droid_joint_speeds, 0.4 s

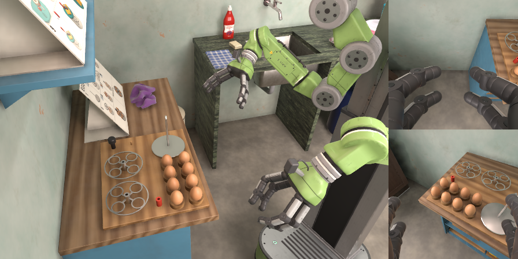R joints 69 -43 49 117 104 -128 76, 361 -347 292, 81 20 -55, 25 -97 0, 126, tips 18 -74 147, 18 74 147, -18 74 147, -18 -74 147. L joints -6 -29 79 72 38 -90 103, 600 98 312, 68 -26 -68, -35 -94 0, 34, tips 18 27 146, 18 -23 146, -18 -23 146, -18 23 146. Torso joints 818. Base. Camera 949 353 884, -43 -64 -63, -83 56 -1

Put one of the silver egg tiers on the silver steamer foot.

[0.00, 0.00, 0.00, 0.00, 0.00, 0.00, 0.00, 0.00, 0.000, 0.000, 0.000, 0.000, 0.000, 0.000, 0.000, 0.000, 0.000, 0.000, 0.000, 0.000, -0.01, 0.02, 0.00, -0.02, -0.01, -0.01, 0.02, 0.70, 0.000, 0.007, 0.004, 0.000, -0.019, 0.003, 0.000, -0.019, 0.003, 0.000, 0.019, 0.003, 0.000, 0.000, 0.000, 0.000]
